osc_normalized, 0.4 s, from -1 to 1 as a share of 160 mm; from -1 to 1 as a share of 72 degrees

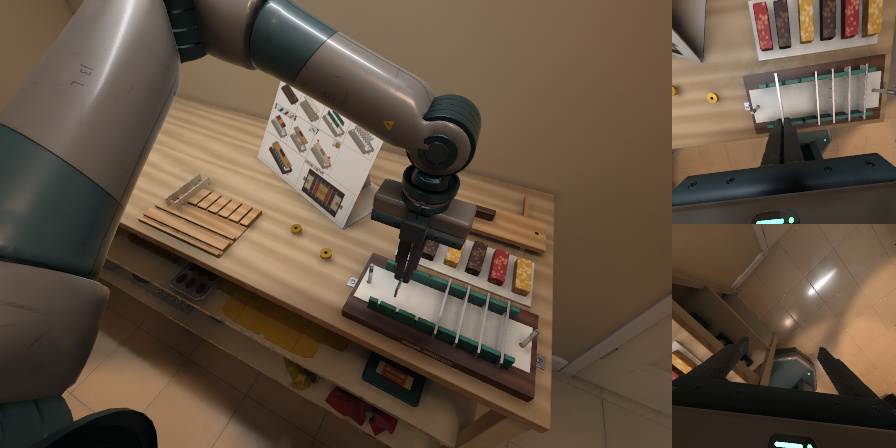R 431 -492 125, 0 0 -100, -87 -49 0, 128. L 459 -2 130, -1 1 -100, -18 -98 -1, 3. Base. Camera 132 20 562, 67 20 -72, 29 -96 0

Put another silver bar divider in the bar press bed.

[0.000, 0.000, 0.000, 0.000, 0.000, 0.000, -1.00, -0.048, -0.157, -0.220, 0.000, 0.000, 0.000, 1.00, 0.000, 0.000, 0.000]
